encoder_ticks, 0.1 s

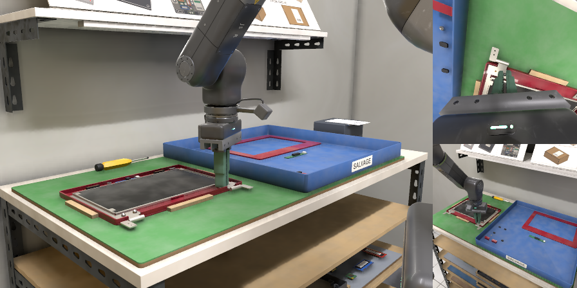R joints 17 50 90 0 40 160, 512 -204 828, 0 0 -100, -6 100 0, 6. Torso joints 462. Base. Camera 179 532 1064, 42 -89 -20, -91 -42 0
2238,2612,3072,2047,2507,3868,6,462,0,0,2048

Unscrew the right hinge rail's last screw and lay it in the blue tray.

2237,2612,3071,2047,2508,3545,0,462,0,0,2048
